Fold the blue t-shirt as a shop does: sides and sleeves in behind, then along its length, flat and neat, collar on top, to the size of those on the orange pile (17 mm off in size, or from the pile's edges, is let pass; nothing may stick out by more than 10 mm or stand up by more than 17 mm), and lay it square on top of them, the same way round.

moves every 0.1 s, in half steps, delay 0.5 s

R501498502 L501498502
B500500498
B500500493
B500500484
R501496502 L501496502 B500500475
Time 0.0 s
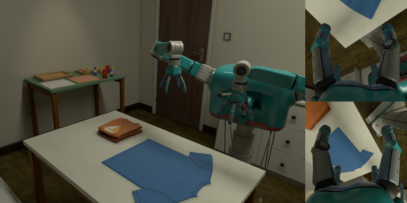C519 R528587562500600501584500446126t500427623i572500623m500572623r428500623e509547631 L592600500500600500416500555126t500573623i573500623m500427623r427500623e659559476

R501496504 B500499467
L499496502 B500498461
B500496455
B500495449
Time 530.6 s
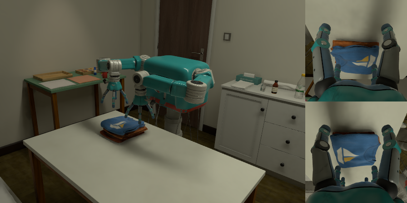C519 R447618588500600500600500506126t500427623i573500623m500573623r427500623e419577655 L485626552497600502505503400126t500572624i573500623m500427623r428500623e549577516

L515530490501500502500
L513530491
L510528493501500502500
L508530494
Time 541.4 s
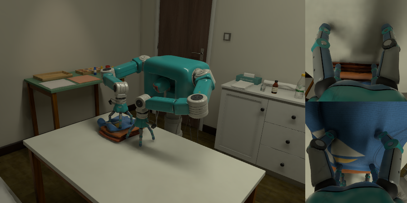C519 R457647578500600500600500509108t500439623i557500623m500561623r438500623e428593645 L485656552494600506505506400126t500572624i573500623m500428623r429500624e553594516

Rt500511501i485500501m500485502r514500502 Lr494500498
Ri486500501m500487501r513500501
Rt500508500i492500500m500492500r507500500
Rm500497500r501500500
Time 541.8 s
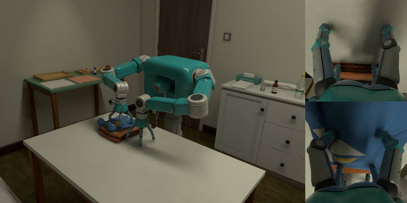C519 R457647578499600500600501509107t500440623i559500623m500560623r440500623e428593645 L485656552494600505505506400126t500572624i573500623m500428623r428500623e553594516

Rt500505499r499500499
Rt500506499r500500499
Rt500506500m500501500 Lr494500497
Ri497500500
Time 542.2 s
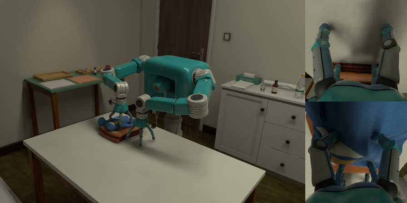C519 R457646578500600500600500509091t500445624i548500624m500549624r452500624e428593645 L485656551494600505505506400126t500572624i573500623m500428623r427500623e553594516

Rt500505501 Lm500495498
hold
hold
hold
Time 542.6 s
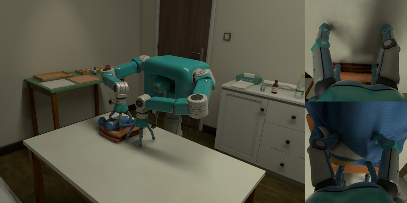C519 R457647578500600500600500509084t500447623i548500624m500545623r452500623e428593645 L485656551494600505505506400126t500572624i573500623m500428623r427500623e553594516

hold
hold
Ri497500500
hold
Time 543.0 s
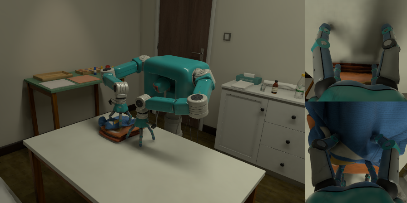C519 R457647578499600500600501509082t500448623i548500623m500544623r453500623e428593645 L486656551494600505505506400126t500572624i573500623m500427623r427500623e553594516

Rm500501500
Ri497500500
hold
R509506496 Lr495500497
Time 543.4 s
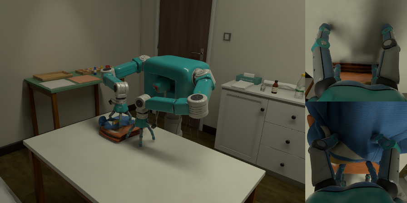C519 R457647578499600501600501509084t500448623i548500623m500546623r453500623e428593645 L486656551494600505505506400126t500572624i573500623m500427623r427500623e553594516

R509508496499500498500 Lm500495497
R512508495
R514506496497500495500
R514508494497502495500
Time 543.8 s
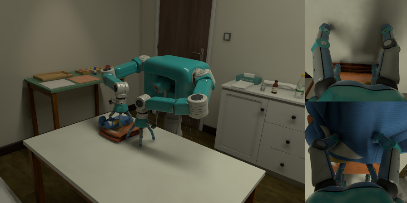C519 R457647578499600501600501509086t500447623i550500623m500547623r453500623e428593645 L486656551494600505505506400126t500572624i573500623m500427623r427500623e553594516

R514508494 Lm500495498
R517508492497500495500
R514508494497502495500
R512508493 Lr493500498
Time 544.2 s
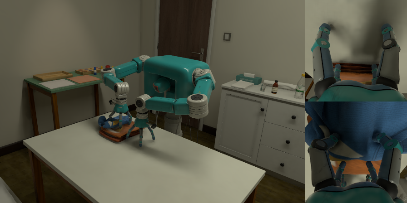C519 R457647578498600501600502508087t500447623i552500623m500547623r453500623e428593644 L486656551494600505505506400126t500572624i573500623m500428623r428500623e553594516

R514508494497500495500
R514508494497500495500
R514508496497500495500
R514508494497500495500
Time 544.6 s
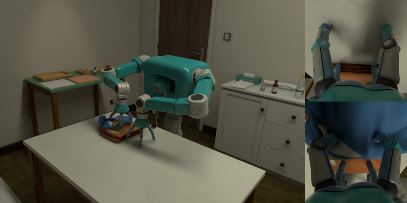C519 R458647577498600501600502505088t500445623i551500623m500547623r453500623e429593643 L486656551494600505505505400126t500572624i573500623m500428623r428500623e553594516

R514508494497500495500 Lm500494498
Lr492500496
R513508497499500496500
hold
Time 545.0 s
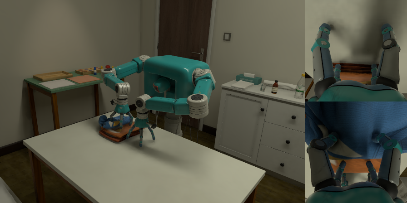C519 R459647576498600501600502503089t500444623i551500623m500547623r453500623e430593643 L486656551494600505505505400126t500572624i573500623m500428623r428500624e553594516

R511508497
R509508496497498495500 Lm500494497
R500498500500500500500 L500498500500500500500r492500496
Lr491500495
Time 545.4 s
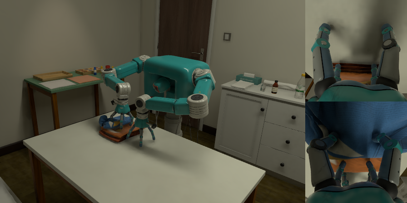C519 R459647576498600501600502502089t500444623i551500623m500547623r453500623e430593642 L486656551494600505505505400126t500572624i573500623m500428624r428500624e553594516

hold
R506500500
Lr494500497
Lm500497498
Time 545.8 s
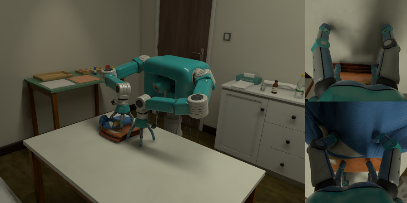C519 R459647576498600501600502501089t500444623i551500623m500547623r453500623e431593642 L486656551495600505505505400126t500572624i573500623m500427624r428500624e553594516

hold
hold
Lm500497499r495500498
Lm500498499
hold
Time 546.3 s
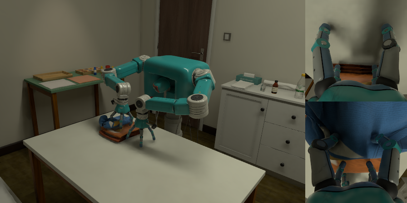C519 R459647576497600502600503501087t500447623i549500623m500547623r453500623e430592642 L486656551495600505506505400126t500572624i573500623m500426622r426500622e553594516

Lm500498499r496500498
hold
hold
Lm500498500r496500498
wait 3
Lm500499499
hold
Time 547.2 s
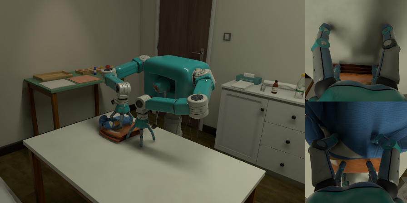C519 R459647576497600502600503501086t500447623i548500623m500547623r453500623e430592642 L486656551495600505506505400126t500572624i573500623m500427623r427500623e553594516

Lr495500499
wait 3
Lr496500497
hold
hold
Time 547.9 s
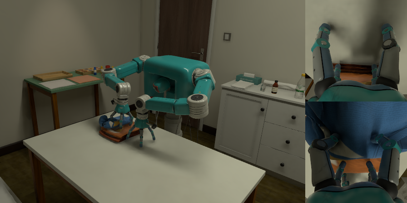C519 R459647576497600502600503501086t500447623i548500623m500547623r453500623e430592642 L486656551495600505506505400126t500572624i573500623m500428623r427500623e553594516

Lm500497499r495500497
hold
Lr494500497
Lm500496498
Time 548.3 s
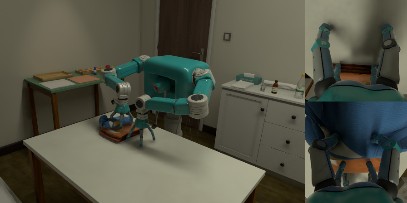C519 R459647576497600502600503501086t500447623i548500623m500547623r453500623e430592642 L486656551495600505506505400126t500572624i573500623m500428623r427500624e553594516

hold
Lr493500497
hold
hold
hold
Lm500495498
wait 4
Lm500495498r493500498
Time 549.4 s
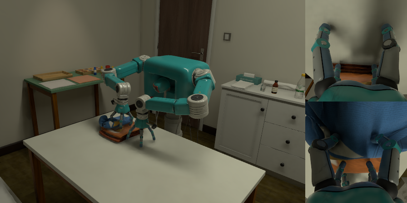C519 R459647576497600502600503501086t500447623i548500623m500547623r453500623e430592642 L486656551495600505506505400126t500572624i573500623m500428623r428500623e553594516

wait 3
Lr493500496
Lr494500496
hold
hold
Lr493500496
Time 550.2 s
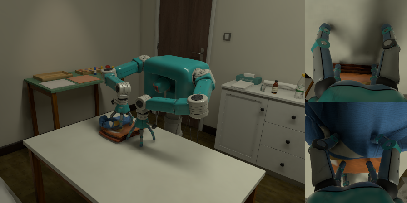C519 R459647576497600502600503501086t500447623i548500623m500547623r453500623e430592642 L486656551495600505506505400126t500572624i573500623m500428623r427500624e553594516

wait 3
Lm500495497
L499494504
R507490498 L505492497
R507478498 L513488489
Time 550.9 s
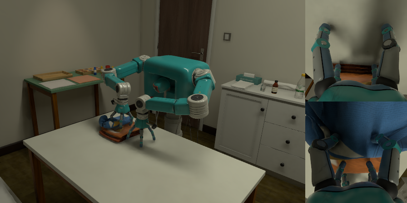C519 R459647576497600502600503501086t500448623i549500623m500547623r453500623e430592642 L486656551495600505506505400126t500572624i573500623m500427623r428500623e553594516

R507464498 L521486485r495500499
R504452499 L523486484m500501501r500500501
R504446501 L524488482m500504502r505500503
R502448501t500493500i508500500m500508500r492500500 L521490483r506500503
R502454501t500489500i512500500m500512500r488500500 L513492489r505500502
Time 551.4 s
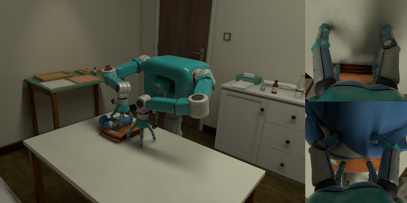C519 R459645576497600502600503501084t500449623i548500623m500547623r453500623e430592642 L487656550495600505505505400126t500572624i573500623m500425622r425500621e554594515

R502464501
R500478500r494500500
hold
R502496501
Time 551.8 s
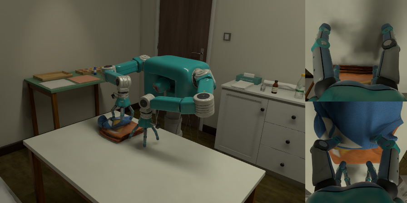C519 R460636575498600501600502502082t500452624i546500623m500547623r453500623e430588641 L491653546494600505505506400126t500572624i573500623m500425622r424500622e560592514

Ri501500500
hold
hold
R496494505t500497500i504500500m500503500r497500500 L501492502
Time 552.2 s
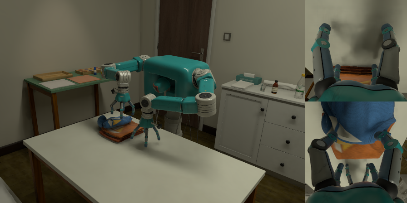C519 R460630575498600501600502502103t500442624i557500623m500558623r442500623e430584641 L492653545494600505505506400126t500572624i573500623m500427623r427500623e562591513

R493490510t500488500i512500500m500512500r488500500 L501486502
R490486514t500488500i514500500m500514500r486500500 L499478502498500499500
R485484517 L499472502499500498500
R480480521500498500500t500496500m500504500 L499468504499500498500
R479478523t500498500 L499464504497500497500
R478476525499498498500 L496460505497500497500
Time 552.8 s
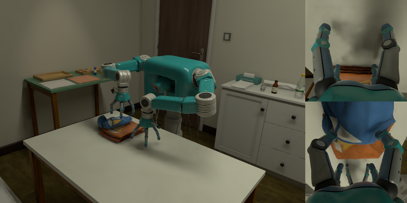C519 R459629576498600501600502502107t500440624i560500623m500560623r440500623e430584641 L492652545495600505505506400126t500572624i573500623m500427623r427500623e562591513

R476476527499498498500 L494458507497500497500
R474478526 L493458509497500497500
R476478527501496498500 L493458509497500497500
R477478525 L493460509
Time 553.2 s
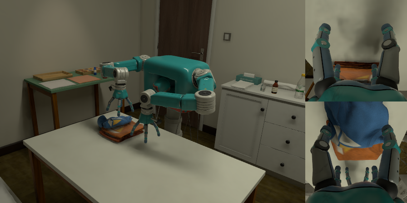C519 R456626579498600501600502502126t500428624i573500623m500573623r427500623e427582644 L492647545496600504505505400126t500572624i573500623m500427623r427500623e560588513

R477480525500498500500 L491460510499498498500
R478482525e484476527 L490462512
R479482523e483466531 L486462515498500499500
R477480523e486474527 L483460518
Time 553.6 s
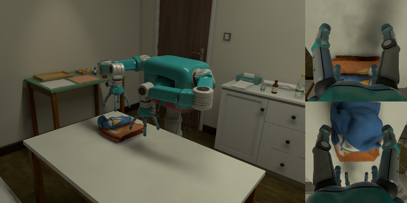C519 R450621585499600500600501504126t500427624i573500623m500573623r427500623e422581650 L491638547498600501505501400126t500572624i573500623m500427623r427500623e557584513

R479484523 L480464521
R479482523 L475462524
R480486521 L474466528
R480486521 L469464531
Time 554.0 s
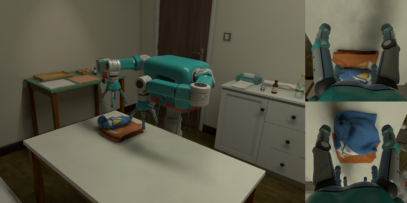C519 R444617590500600500600500506126t500427624i573500623m500573623r427500623e418578656 L488630549500600500506500400126t500572624i573500623m500427623r427500623e553580514

R481486522 L468464533
R482488520 L466466534
R485488517 L468470533
R487490515 L471474529
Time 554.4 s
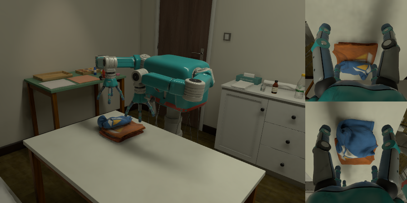C519 R439614595500600500600500506126t500427624i573500623m500573623r427500623e415574662 L483622554500600500506500400126t500572624i573500623m500427623r427500623e547576517

R489492511 L475478524
R491494510 L482482520
R496494507 L487486515
hold
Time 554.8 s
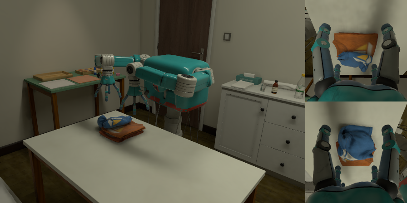C519 R435612599500600500600500506126t500427624i573500623m500573623r427500623e413573667 L476615561500600500506500400126t500572624i573500623m500427623r427500623e537572521

L499496502
hold
hold
hold
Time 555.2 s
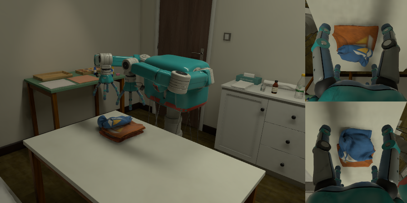C519 R432611601500600500600500506126t500427624i573500623m500573623r427500623e412573670 L471611566500600500506500400126t500572624i573500623m500427623r427500623e531569526

Ri503500498r497500498
Ri510500495r490500495
Ri515500492r485500492
Ri519500488r481500488
Ri514500490r486500490
Ri509500493
Ri505500496
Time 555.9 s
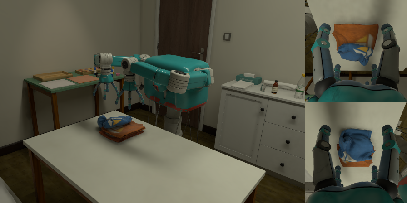C519 R432611602500600500600500506126t500427624i573500623m500573623r427500623e412573670 L470611566500600500506500400126t500572624i573500623m500427623r427500623e530569526

Rr497500497
R501498502t500504500m500496500
R501502504500504500500t500512500m500488500
R502506507500508500500
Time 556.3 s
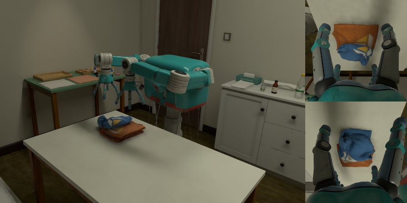C519 R432611602500600500600500506126t500427624i591500613m500573623r408500613e412573670 L470611566500600500506500400126t500572624i573500623m500427623r427500623e530569526

R506510510500512500500t500510499m500490499e495496511
R507516512498514499500t500507499m500490499e497490512
R508520515500518500500t500506500m500489500
R510520517500522500500t500505500m500488500
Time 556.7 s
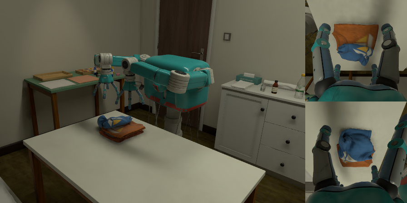C519 R432611602500600500600500505126t500430624i596500609m500570624r406500611e412573670 L470611566500600500506500400126t500572624i573500623m500427623r427500623e530569526

R512528518501526498500t500506500m500487500
R510528517501526498500t500507500m500488500
R510528517500526500500t500508500m500488500
R510528517500528500500t500508500m500488500
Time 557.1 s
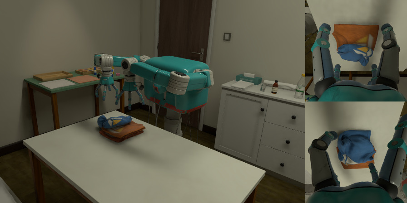C519 R433614604500600500600500496100t500443623i596500609m500556623r407500611e411572672 L470611566500600500506500400126t500572624i573500623m500427623r427500623e530570526

R510528517498528499500t500508500m500488500
R510528517500526500500t500507500m500489500
R510526515500526500500t500512500m500495500
R510526515500526500500t500512500m500496500
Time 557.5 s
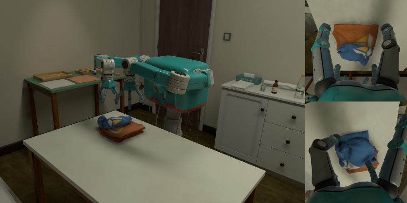C519 R435621607500600500597500476079t500450623i596500609m500542623r407500611e410575675 L470611566500600500506500400126t500572624i573500623m500427623r427500623e530570526

R510528515500528500500t500512500
R508528515502528501500t500505498m500490497r498500498
R508528515504526501500t500503500m500499500r497500497
R510526515501526502500t500502500r498500498
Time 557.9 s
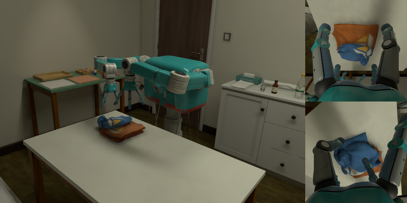C519 R437627611500600500590500456056t500459623i596500609m500529623r407500611e409578678 L470611566500600500506500400126t500572624i573500623m500427623r427500623e530570526

R512526516501526502500r498500498
R510528515503528503500
R509526513503528503500r498500498
R507526510501526502500r498500498
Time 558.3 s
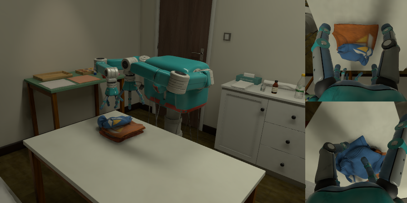C519 R438634614500600501579501438039t500472623i596500609m500524622r407500611e409582680 L470611566500600500506500400126t500572624i573500623m500427623r427500623e530570526

R507526510502526501500r498500498
R506524508504526501500e501510496
R503522503501520502500
R502520501501514502500
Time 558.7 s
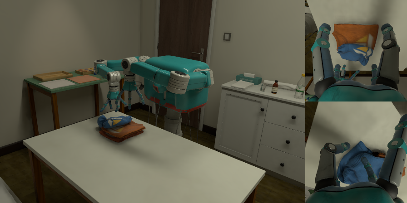C519 R440641617498600503564504423039t500473623i596500609m500526623r408500612e409586681 L470611566500600500506500400126t500572624i573500623m500427623r427500623e530570526

R502520501502510501500
R502520501
R504518501500502500500
R504516501502504501500
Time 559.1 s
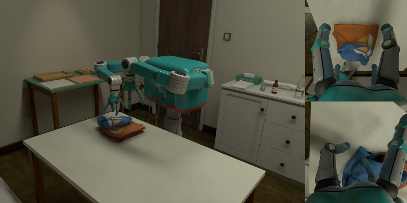C519 R441647618497600506548506412039t500473623i596500609m500526623r410500614e409589680 L470611566500600500506500400126t500572624i573500623m500427623r427500623e530570526

R502514501
R502510501499502502500
R502506501
R502502501500502500500
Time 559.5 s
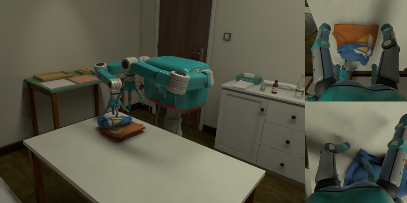C519 R442652618497600507542507410039t500473623i596500609m500526623r410500614e410592680 L470611566500600500506500400126t500572624i573500623m500427623r427500623e530570526

hold
hold
R502498501
hold
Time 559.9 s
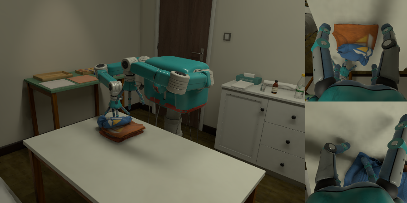C519 R442655618497600508540508409039t500473623i596500609m500526623r410500614e410594679 L470611566500600500506500400126t500572624i573500623m500427623r427500623e530570526

hold
R500498500
R498498499
R499500498
R499500498
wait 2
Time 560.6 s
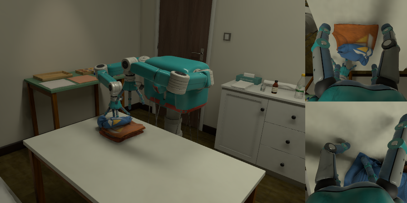C519 R442656618497600508539508408039t500473623i596500609m500526623r410500614e410594679 L470611566500600500506500400126t500572624i573500623m500427623r427500623e530570526

hold
hold
R501500502
R501502502
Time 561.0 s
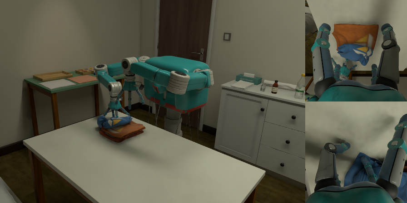C519 R441656617497600508539508408039t500473623i596500609m500526623r410500614e410594678 L470611566500600500506500400126t500572624i573500623m500427623r427500623e530570526

R501504502
R502504501
R499504502
hold
Rm500502501
R501502502
Rm500503501
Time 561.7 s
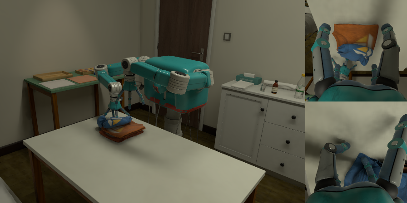C519 R441657617497600508539508408039t500473623i596500609m500526623r410500614e410595679 L470611566500600500506500400126t500572624i573500623m500427623r427500623e530570526

Rm500503502
hold
Rm500504502
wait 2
R499502504m500505502
R498502506
R495502509m500505502
R493504510
R493504510
R492502512
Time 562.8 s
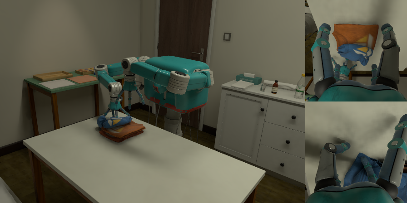C519 R441657617497600507539508408038t500473623i596500609m500525623r410500614e410595679 L470611566500600500506500400126t500572624i573500623m500427623r427500623e530570526

R492502512
R492504512m500501501
R490502514m500500501
R489502516m500499501
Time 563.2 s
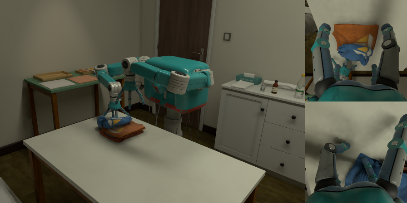C519 R441657618497600507539507408041t500473623i596500609m500528623r410500614e410595680 L470611566500600500506500400126t500572624i573500623m500427623r427500623e530570526

R490502514m500498501
R490502514m500497500
R492502514
R492502512m500498500
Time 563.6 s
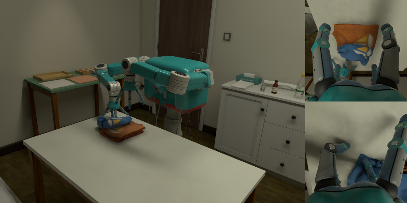C519 R439657620497600507539507408043t500473623i596500609m500530624r410500614e410594682 L470611566500600500506500400126t500572624i573500623m500427623r427500623e530570526

R493502510m500498500
R493502510
R493500510
R495502509
